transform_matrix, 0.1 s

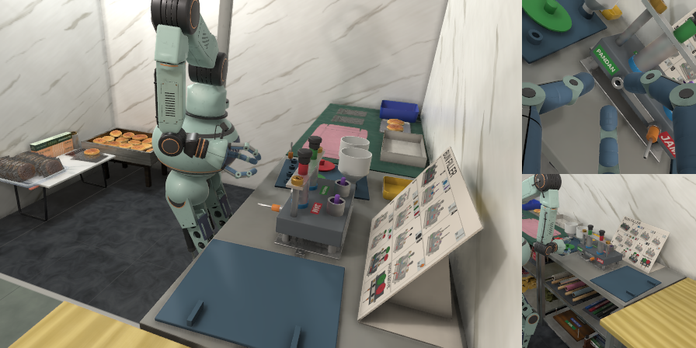R 260 -223 126, 88 40 -26, 45 -87 19, 32, tips 0 -24 146, 20 12 146, -21 12 146. Base. Camera 605 -1171 543, -29 86 -41, 94 34 5
matrix: 0.154 0.454 0.877 0.260 0.284 -0.871 0.401 -0.223 0.946 0.188 -0.263 0.126; gripper: 0.032; thumb: 0.000 -0.024 0.146; index: 0.020 0.012 0.146; middle: -0.021 0.012 0.146
base: 0.000 0.000 0.000

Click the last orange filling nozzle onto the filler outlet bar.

matrix: 0.201 0.761 0.617 0.257 0.448 -0.632 0.633 -0.172 0.871 0.149 -0.467 0.144; thumb: 0.000 -0.025 0.146; index: 0.021 0.012 0.146; middle: -0.020 0.012 0.146
